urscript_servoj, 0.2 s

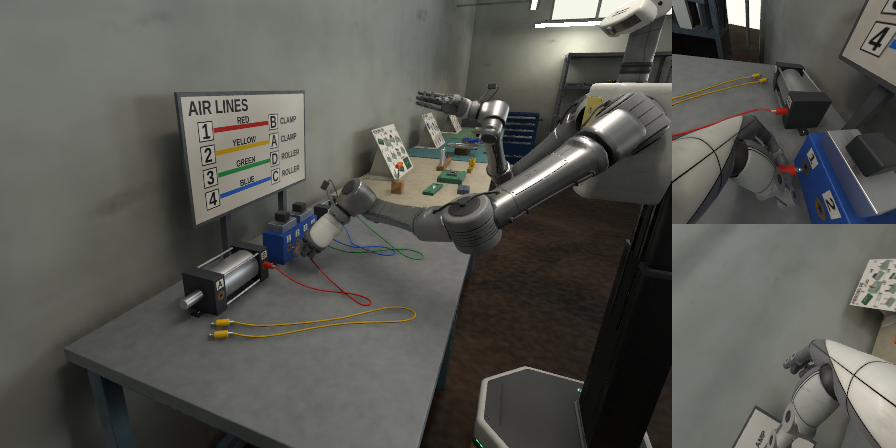R joints 29 31 -28 141 -22 -72 141, 590 -162 456, 74 65 17, 66 -75 3, 104, tips 9 -10 133, 25 112 135, 7 113 135, -11 113 131. L joints 44 39 -50 75 15 -76 155, 814 370 41, 66 -16 -73, 3 -97 24, 2, tips 17 -37 123, 20 -62 124, 7 -49 67, -11 -47 59. Torso joints 776. Base. Camera 308 1232 490, 39 -86 -35, -91 -42 1
servoj([0.5081, 0.5358, -0.4844, 2.4528, -0.3852, -1.2503, 2.4664]) # right
rq_move(0) # right
set_thumb([0.009, -0.010, 0.133]) # right
set_index([0.025, 0.112, 0.135]) # right
set_middle([0.007, 0.113, 0.135]) # right
set_ring([-0.011, 0.113, 0.131]) # right
servoj([0.7689, 0.6835, -0.8727, 1.3047, 0.2657, -1.3327, 2.6977]) # left
rq_move(251) # left
set_thumb([0.017, -0.037, 0.123]) # left
set_index([0.020, -0.062, 0.124]) # left
set_middle([0.007, -0.049, 0.067]) # left
set_ring([-0.011, -0.047, 0.059]) # left
set_torso([0.776])
set_base([0.000, 0.000, 0.0000])

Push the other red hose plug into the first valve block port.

servoj([0.5078, 0.5359, -0.4845, 2.4543, -0.3854, -1.2505, 2.4662]) # right
servoj([0.7808, 0.6685, -0.8751, 1.2697, 0.2577, -1.3208, 2.7005]) # left
rq_move(255) # left
set_thumb([0.019, -0.056, 0.115]) # left
set_index([0.023, -0.044, 0.114]) # left
set_middle([0.007, -0.049, 0.068]) # left
set_ring([-0.011, -0.047, 0.060]) # left
set_base([0.000, 0.000, 0.0004])
